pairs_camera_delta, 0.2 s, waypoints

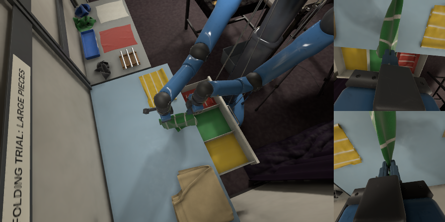R -11 46 890, 4 41 91, 28 87 -40, 11. L 130 5 899, -17 45 88, -27 -88 40, 3. Base. Camera 1826, -4 -41 -91

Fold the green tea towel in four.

R: position x=-1 y=-11 z=-23 grip=-5 | L: position x=+0 y=-11 z=-23 rotation rx=+0.0 ry=+0.1 rz=+0.0 grip=+1 | base forward=+0 left=+0 turn_left=+0.0
